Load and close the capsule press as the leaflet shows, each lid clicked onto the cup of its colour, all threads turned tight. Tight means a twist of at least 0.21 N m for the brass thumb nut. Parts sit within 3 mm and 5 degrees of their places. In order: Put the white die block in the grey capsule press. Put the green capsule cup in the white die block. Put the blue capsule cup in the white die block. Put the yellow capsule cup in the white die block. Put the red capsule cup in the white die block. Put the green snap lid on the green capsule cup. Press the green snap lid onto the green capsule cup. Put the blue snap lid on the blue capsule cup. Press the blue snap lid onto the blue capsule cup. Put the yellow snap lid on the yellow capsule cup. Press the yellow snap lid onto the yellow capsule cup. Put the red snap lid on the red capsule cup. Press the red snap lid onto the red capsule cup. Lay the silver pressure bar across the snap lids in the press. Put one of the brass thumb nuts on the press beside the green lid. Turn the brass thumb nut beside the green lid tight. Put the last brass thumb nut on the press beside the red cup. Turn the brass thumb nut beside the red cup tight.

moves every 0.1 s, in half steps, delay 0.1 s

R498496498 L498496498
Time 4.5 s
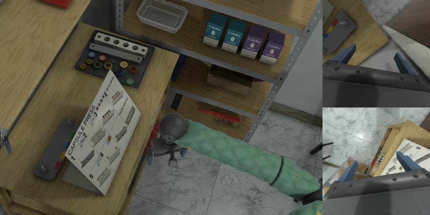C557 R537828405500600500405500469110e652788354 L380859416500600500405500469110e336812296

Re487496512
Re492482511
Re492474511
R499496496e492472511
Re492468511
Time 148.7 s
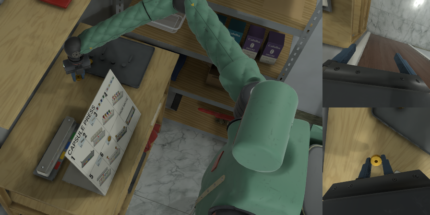C557 R443891526500600500586500551029e554777551 L380859367500600500473500404110e455812264

R498488436500464500500
R498490436500464500500
R498490436500464500500
R497490434500464500500
R497488434500464500500e457502479
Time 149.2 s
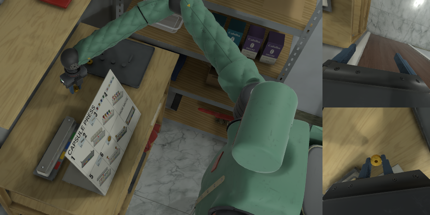C557 R442889511500600500566500575029e549776549 L380859367500600500473500404110e455812264

R496490432500464500500e454500478
R497490434500466500500 Le494504517
R498492436499464498500
R495486435498464501500
R500496435500464500500
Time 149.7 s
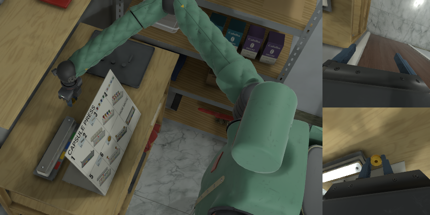C557 R440887493500600500537500593029e541774545 L379858367500600500473500404110e455812264

R497492434500464500500
R497492445500464500500
R499494455500464500500
R499494466500466500500
R501494476500468500500
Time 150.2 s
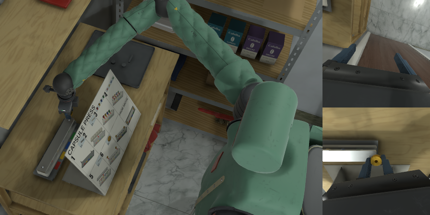C557 R439886478500600500503500600029e535774541 L380859367500600500473500404110e454812264

R501496487500478500500
hold
hold
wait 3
R503496501
hold
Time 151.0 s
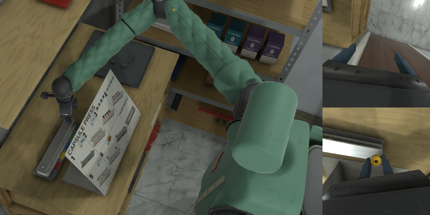C557 R439886476500600500490500600029e534774540 L380859367500600500473500404110e455812264

hold
hold
R504500498
R504506498
R502510499
R502510499
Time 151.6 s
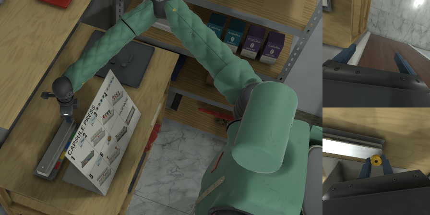C557 R440888477500600500490500600029e534775540 L380859367500600500473500404110e455812264

R502508499
R502504499
hold
hold
hold
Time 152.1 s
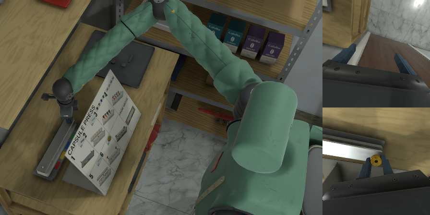C557 R439890477500600500490500600029e533776540 L380859367500600500473500404110e455812264

R502500499
R504502498500508500500
R504500498500544500500
R504498498500580500500e488512492
R504498498500598500500
R504498498500600500500e488512492
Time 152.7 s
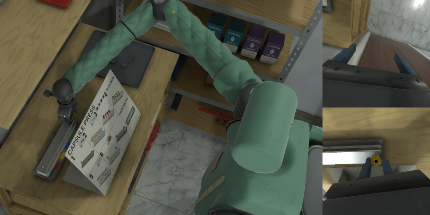C557 R439890477500600500531500595029e534777540 L380859367500600500473500404110e455812264

R502498499500600500500
R502498499500602500500
R504498500500602500500e491512493
R504498500500600500500
R504498500500602500500
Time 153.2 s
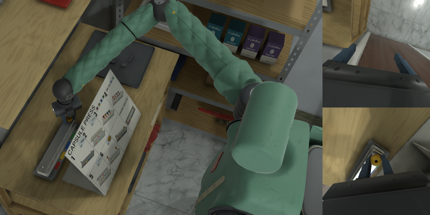C557 R439890476500600499595500530029e534778541 L380859367500600500474500404110e455811264

R504498500500602500500e488512492
R504498500502602499500
R504498500502594499500
R504498500500558500500
R506498500500520500500
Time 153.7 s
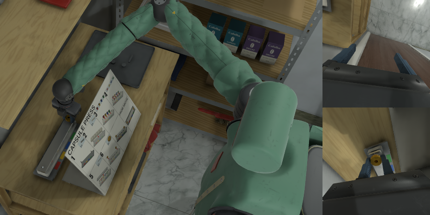C557 R439890476500600500583500444029e535780541 L380859367500600500473500404110e455812264

hold
hold
R506498500500500500510
R506498500500500500507
hold
R503496501
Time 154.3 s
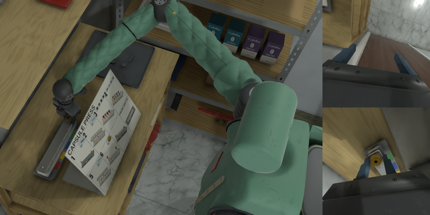C557 R440891476500600500581500441036e535780541 L380859367500600500473500404110e455812264

R500496500500492500500
R500498500500454500500
R502498499502416499500e479500487
R502496499502398499500
R501494497500396500500
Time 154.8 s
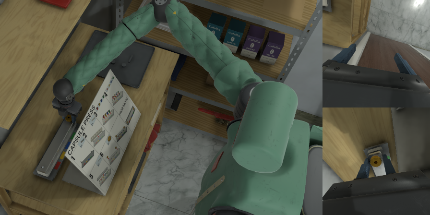C557 R439891477500600500598500480036e534779541 L380859367500600500473500404110e455812264

R504498498498392501500e485500491
R504498498500392500500
R501496497500392500500
R501496497500394500500e482504488
R502496499500396500500
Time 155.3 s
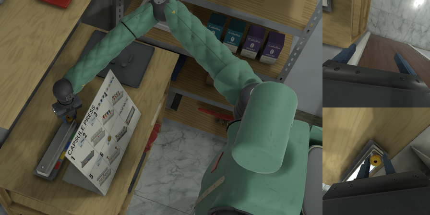C557 R440891477501600500568500573036e534778540 L380859367500600500473500404110e455812264

R502496499500396500500
R502498499500394500500e488504492
R502496499498394501500
R502496499498394501500e485502491
R502498499500394500500
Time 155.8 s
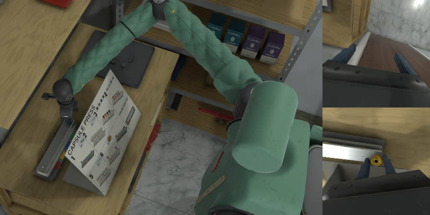C557 R440891477500600499466501594036e533776540 L380859367500600500473500404110e454812264

R502496499501394502500e482504488
R502494499500396500500
R502498499500392500500
R502500499500394500500e482508488
R502496499500396500500
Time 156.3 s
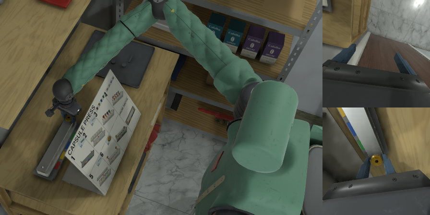C557 R440891477500600500405500531036e533775539 L380859367500600500473500404110e455811264

R502496499500394500500e482502488
R502498499500394500500
R502496499500400500500
R504496498500438500500
R502496499
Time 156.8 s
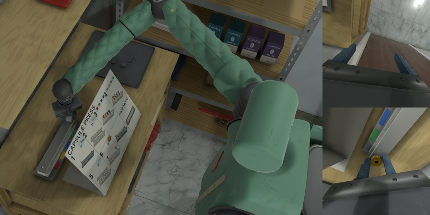C557 R440891477500600500419500441036e532774539 L380859367500600500473500404110e455811264

hold
R502498499500500500464
hold
hold
hold
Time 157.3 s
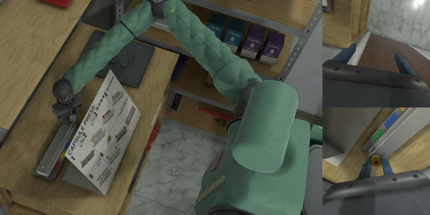C557 R439891476500600500422500438028e532774539 L380859367500600500473500404110e455811264

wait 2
R504496500500546500500e485506491 Le492504518
R504496500500590500500
R504496500500606500500
R504496500500608500500e488510492
R504496500500606500500
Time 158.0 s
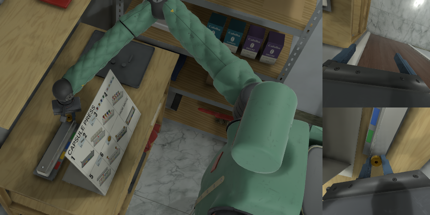C557 R439891476500600500400500496028e532775539 L379859367500600500474500404110e454811264

R504496500500608500500
R504496500500608500500e488512492
R504496500502608499500
R506496500502608499500
R506496500500606500500
